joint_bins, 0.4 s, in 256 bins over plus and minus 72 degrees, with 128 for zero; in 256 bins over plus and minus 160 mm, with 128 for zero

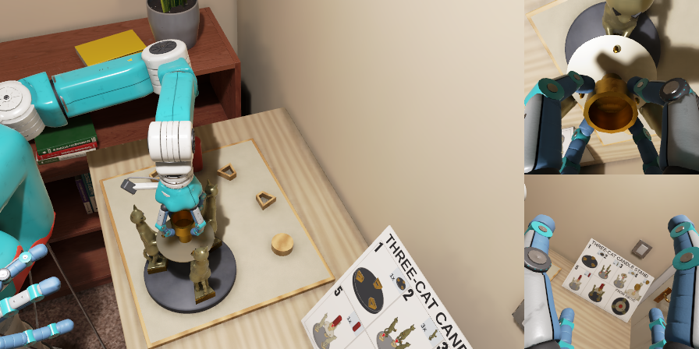R joints 60 68 -2 137 -109 62 -32, 404 -172 483, 74 67 -7, 63 -73 -25, 126, tips 0 -73 123, 72 0 123, 0 72 123, -72 0 123. L joints 84 55 -58 111 -81 100 -134, 411 179 195, 0 -1 -100, -87 49 -1, 46, tips 0 29 123, 30 0 122, 0 -30 123, -30 0 122. Torso joints 435. Base. Camera 674 -409 1024, -12 66 -74, 98 21 2

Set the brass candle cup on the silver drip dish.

128 128 128 128 128 128 128 255 128 128 128 128 128 128 128 128 128 128 128 128 131 129 124 128 130 125 196 108 128 132 128 130 128 128 128 126 128 126 128 128 128 128 128 128
